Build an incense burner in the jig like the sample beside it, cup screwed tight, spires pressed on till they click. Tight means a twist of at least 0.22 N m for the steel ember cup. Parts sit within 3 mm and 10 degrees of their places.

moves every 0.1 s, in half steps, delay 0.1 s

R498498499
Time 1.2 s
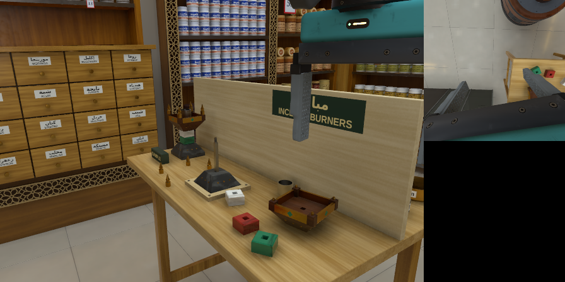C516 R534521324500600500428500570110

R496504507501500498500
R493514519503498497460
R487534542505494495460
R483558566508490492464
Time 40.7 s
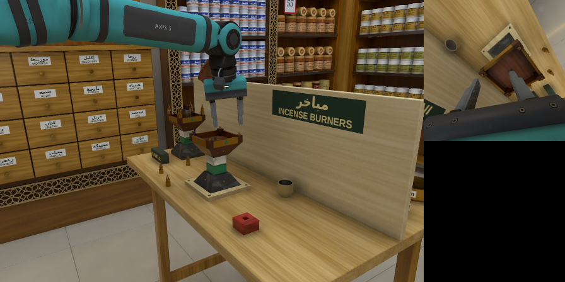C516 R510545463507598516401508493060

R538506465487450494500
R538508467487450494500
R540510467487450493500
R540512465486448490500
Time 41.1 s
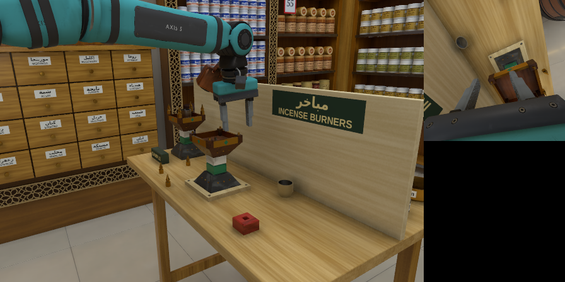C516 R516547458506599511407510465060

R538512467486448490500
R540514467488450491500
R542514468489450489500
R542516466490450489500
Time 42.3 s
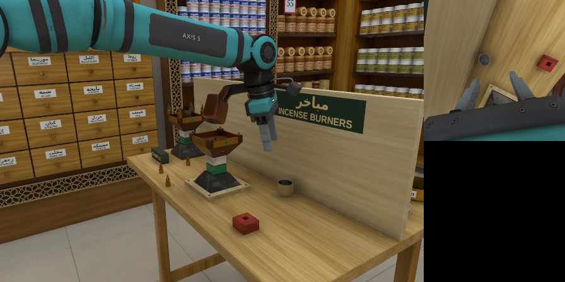C516 R537555442521598507467513407060

R537522479494450482500
R532526488495450480500
R529532499495452478500
R522538512494454476500
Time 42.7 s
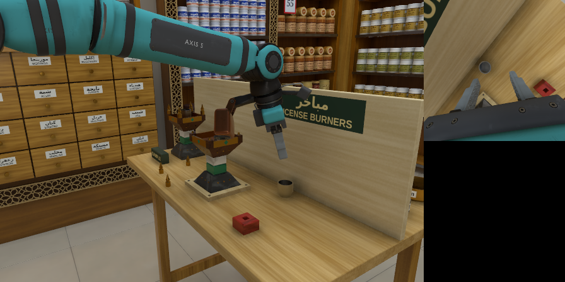C516 R543559439527596511495513401060

R516544525495454474500
R511552538493458471500
R507558545493460471500
R505558545495466474500
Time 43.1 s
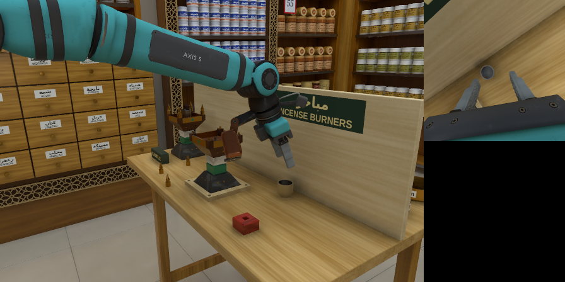C516 R546567443537591516521508403060

R502556538496472476500
R503546528497480481500
R503538519498486485500
R501526513499490489500
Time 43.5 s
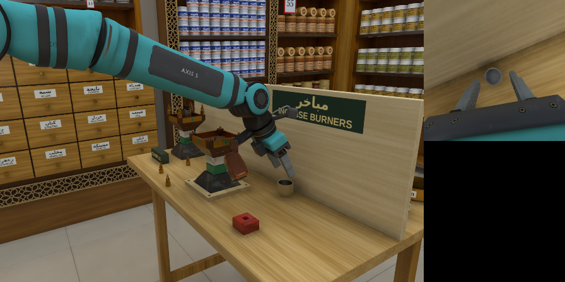C516 R547576449546587520536502407060

R502518507500494492500
hold
hold
hold
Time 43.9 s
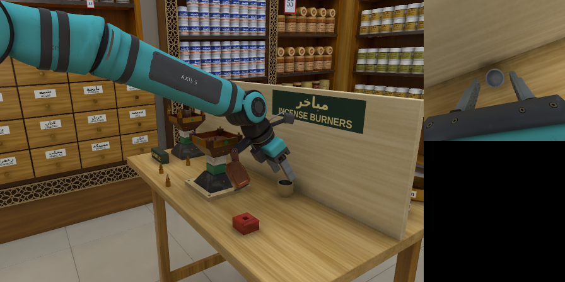C516 R547579450549585521539500408060

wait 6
R498508501
R498520501
R498534501
R499540502
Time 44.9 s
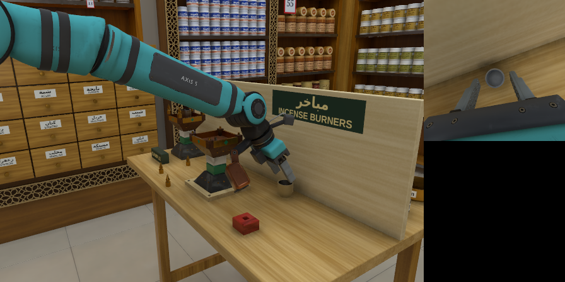C516 R547580450549585521539500408060

R501540502
R501534502
R502524501
R502516501499500502500
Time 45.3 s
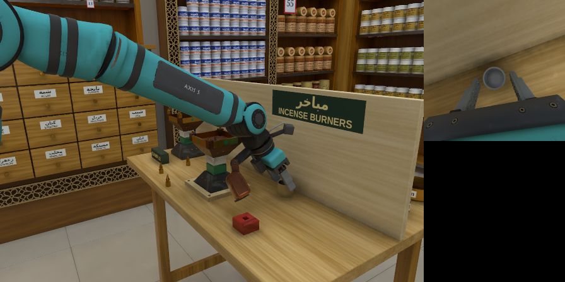C516 R547587451549584521539500408060

hold
hold
hold
R498496499500500500460
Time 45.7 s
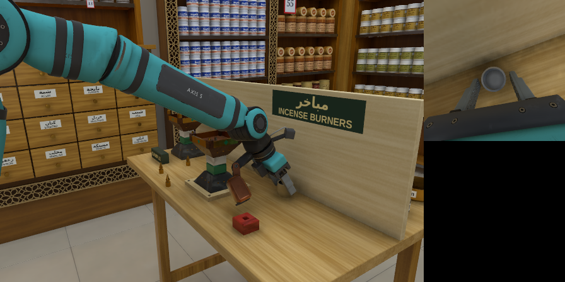C516 R548589451548585521539500408060

R498498499500500500460
R498498499500500500460
R498498499501500498490
R498496499501500498490
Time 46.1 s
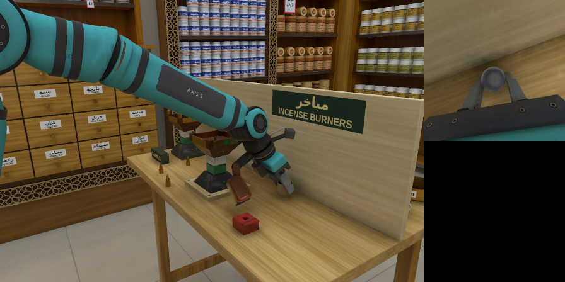C516 R548589451548585521539500408043

R498482499500500500490
R498468499
R498454499
R498452499
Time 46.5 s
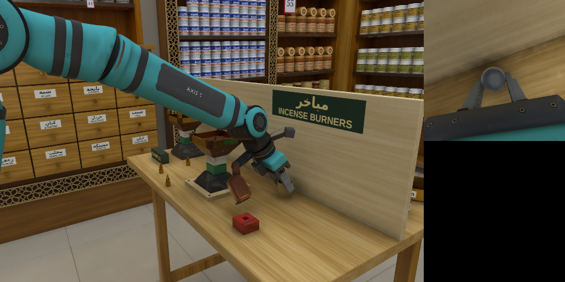C516 R548588451548585521539500408043

R498460499
R498470499
R498480499
hold
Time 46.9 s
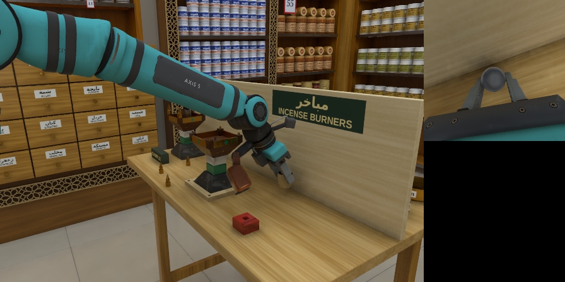C516 R548582451548585521540500408043

hold
hold
hold
R494484498501498498500
R489466495501496498500
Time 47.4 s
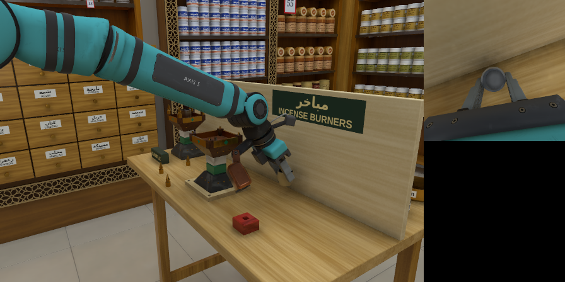C516 R548581451548585521540500408043

R474438489500494500500
R458414485500492500500
R442394485500490500500
R431382488500490500500
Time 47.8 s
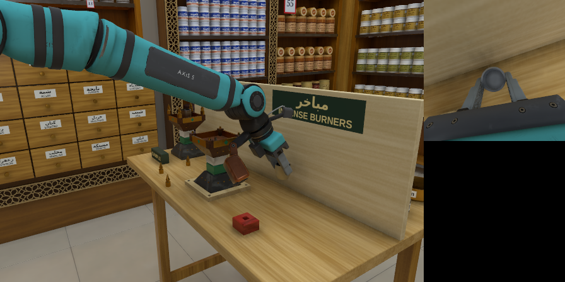C516 R545573450548585522542500409043

R422378498499490502500
R414380511499490502500
R406390527499492502500
R398402541500492500500
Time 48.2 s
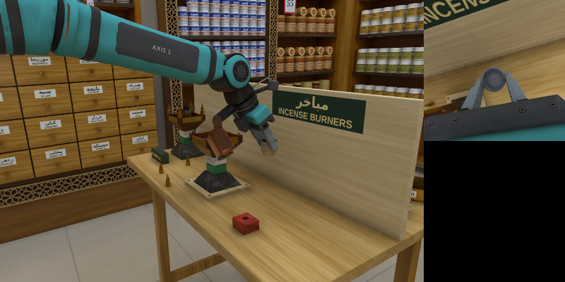C516 R534555449546585525547500412043

R391420554501492498500
R384440563501492498500
R387462569501492498500
R392482571500492500500
